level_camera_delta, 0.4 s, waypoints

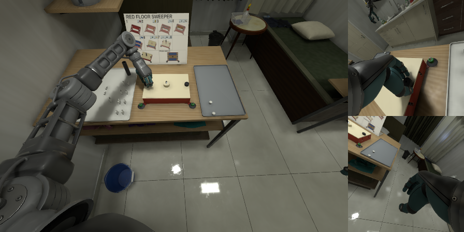R 499 367 -10, 0 100 0, 20 0 98, 36, tips 15 21 124, 24 72 126, 6 72 125, -10 41 66. L -171 523 513, 0 100 0, -73 0 68, 33, tips 16 -23 125, 24 -70 125, 6 -71 125, -10 -41 59. Base. Head 29 61. Camera 1443, 0 88 48, 100 0 0

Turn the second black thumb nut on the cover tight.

R500500500500500500501t500499500i500500500m500501500r500500500 L501500501500463500501t499500500i500499500m500500500r500501506 B500500500
